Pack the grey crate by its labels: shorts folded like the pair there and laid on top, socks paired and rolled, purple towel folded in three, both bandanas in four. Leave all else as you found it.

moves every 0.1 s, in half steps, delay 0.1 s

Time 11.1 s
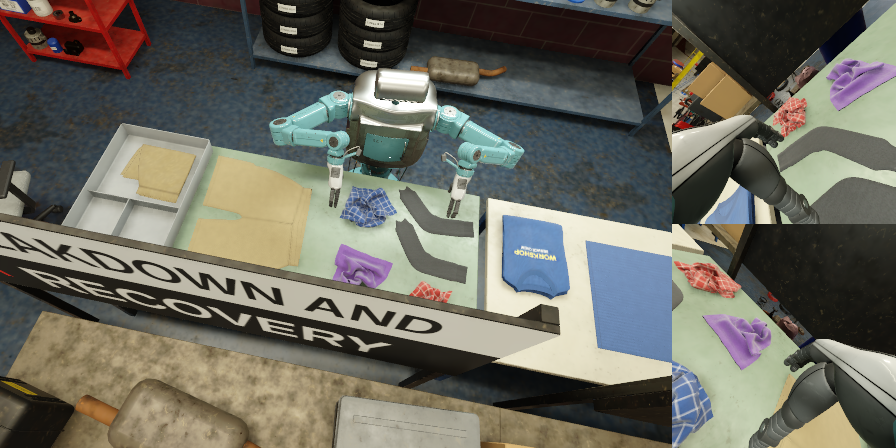C562 R515839461500600500486500401096t515488623i521606624m504606625e459818520 L630837451500600500514500599096t515512623i521394624m504394625e694821502

hold
E491498
E467494
E434487
E402481
E380477
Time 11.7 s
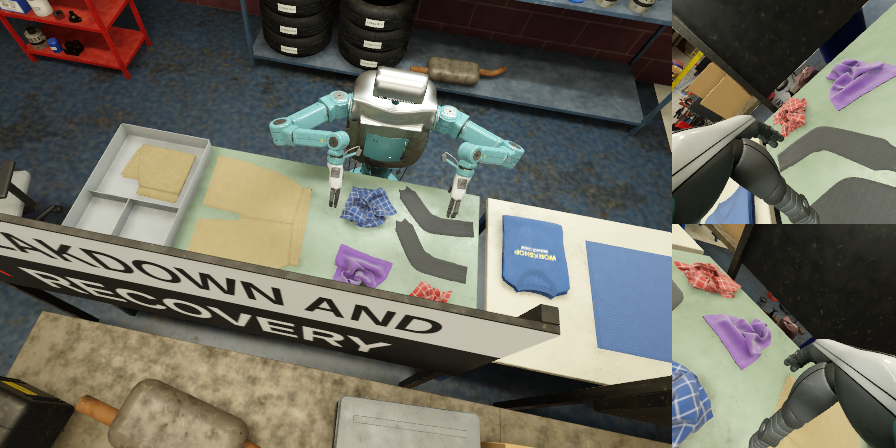C562 R515839461500600500486500401096t515488623i521606624m504606625e459818520 L630837451500600500514500599096t515512623i521394624m504394625e694821502

E373476
E381477
E404481
E439488
hold
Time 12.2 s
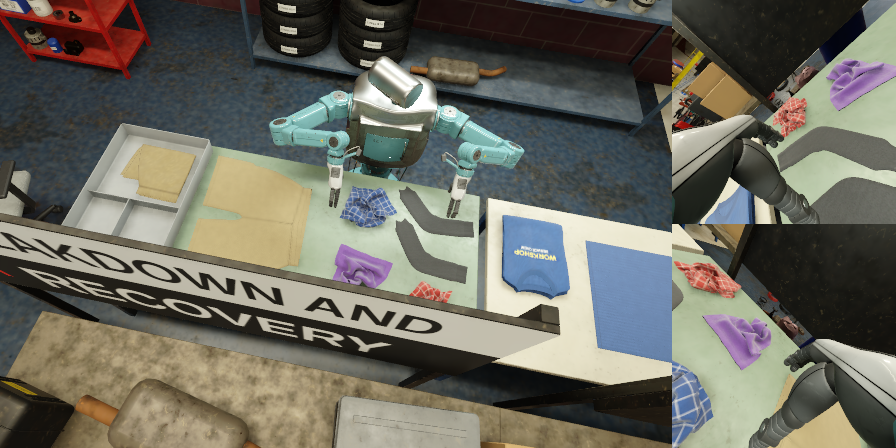C562 R515839461500600500486500401096t515488623i521606624m504606625e459818520 L630837451500600500514500599096t515512623i521394624m504394625e694821502

hold
hold
hold
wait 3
E509500
E530500
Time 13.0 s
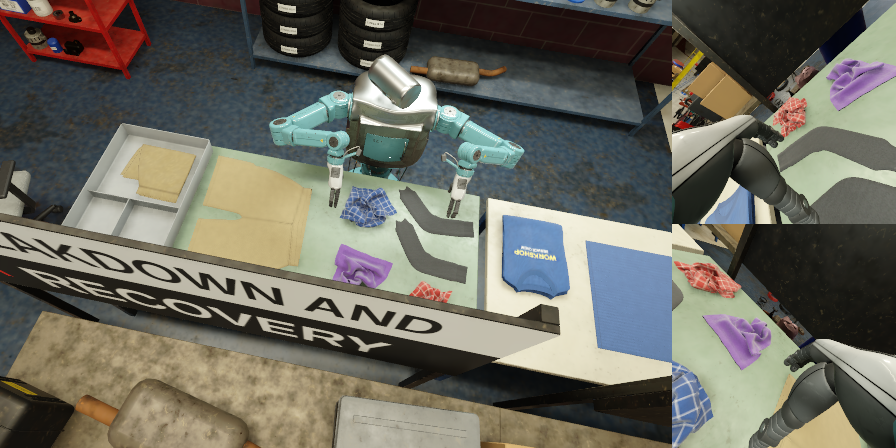C562 R515839461500600500486500401096t515488623i521606624m504606625e459818520 L630837451500600500514500599096t515512623i521394624m504394625e694821502

E559500
E589500
E616500
E637500
E653500
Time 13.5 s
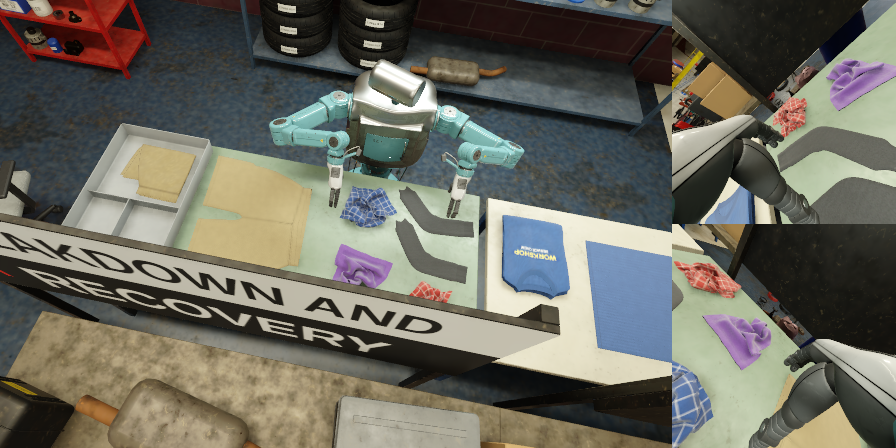C562 R515839461500600500486500401096t515488623i521606624m504606625e459818520 L630837451500600500514500599096t515512623i521394624m504394625e694821502

E661500
E662500
E654500
E640500
E618500
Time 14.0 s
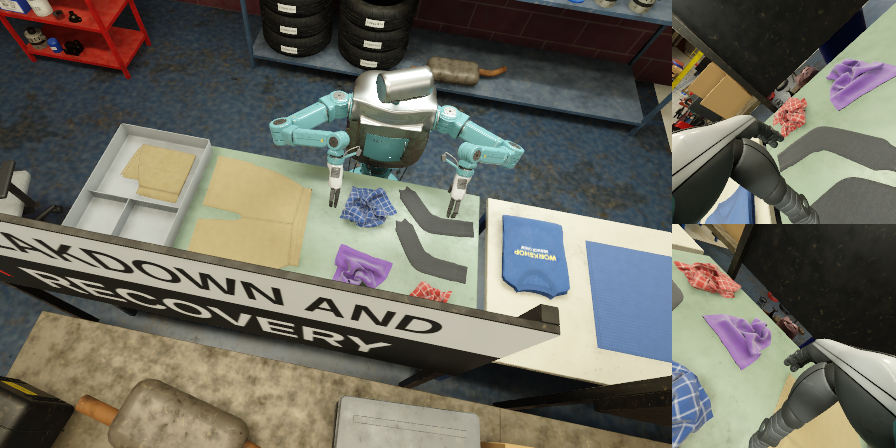C562 R515839461500600500486500401096t515488623i521606624m504606625e459818520 L630837451500600500514500599096t515512623i521394624m504394625e694821502

E591500
E560500
hold
hold
hold
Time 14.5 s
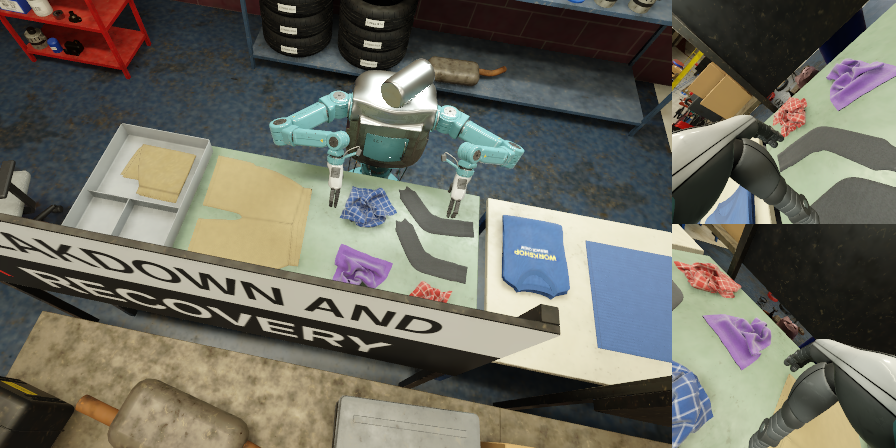C562 R515839461500600500486500401096t515488623i521606624m504606625e459818520 L630837451500600500514500599096t515512623i521394624m504394625e694821502

hold
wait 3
B500498500
B500494500
B500487499
B499479499
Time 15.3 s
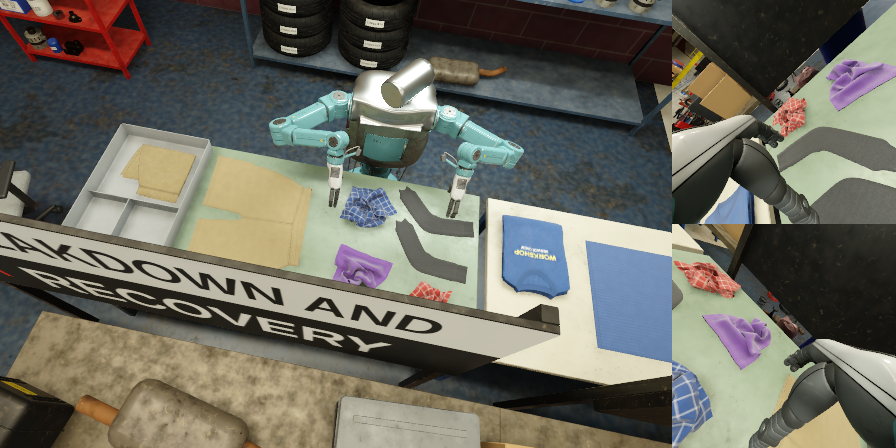C562 R514839461500600500486500401096t515488623i521606624m504606625e458818520 L630838452500600500514500599096t515512623i521394624m504394625e693821502

B499472499
B499465499
B499459498
B498454498
B498449498
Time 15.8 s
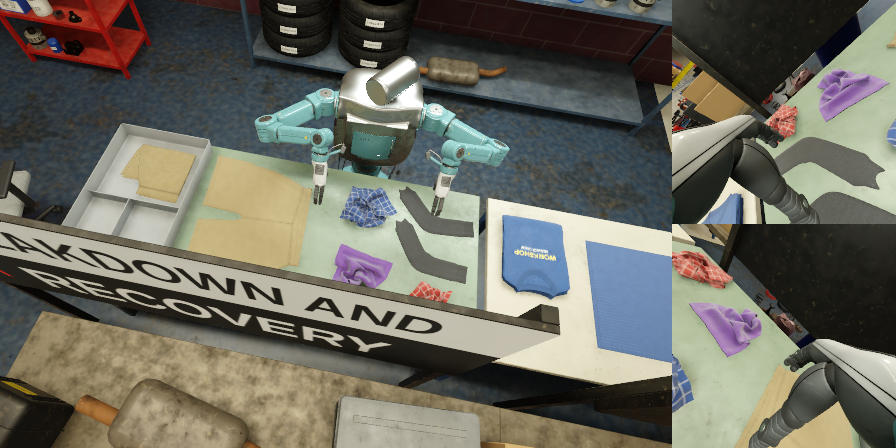C562 R497839465500600500486500401096t515488623i521606624m504606625e442818524 L612838454500600500514500599096t515512623i521394624m504394625e676821504

B498444498
B498440497
B498437497
B498434497
B498432498
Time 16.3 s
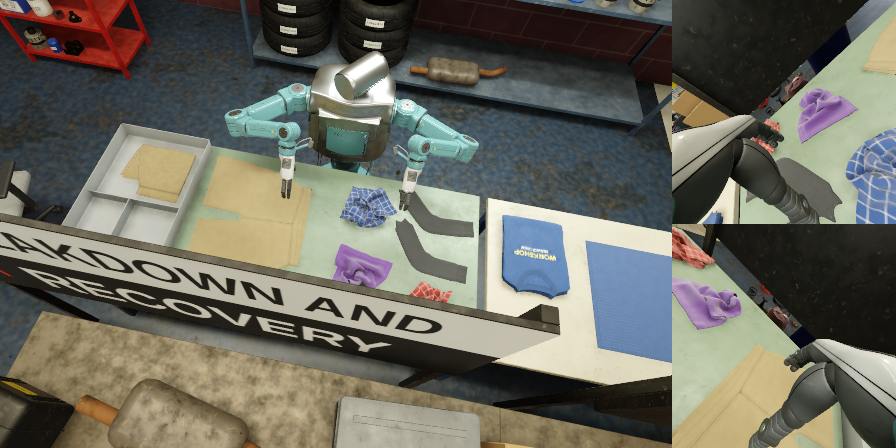C562 R464839471500600500485500401096t515488623i521606624m504606625e410818531 L580837459500600500515500599096t515512623i521394624m504394625e644821509

B497430498
B497429497
B497430497
B498431497
B498433497
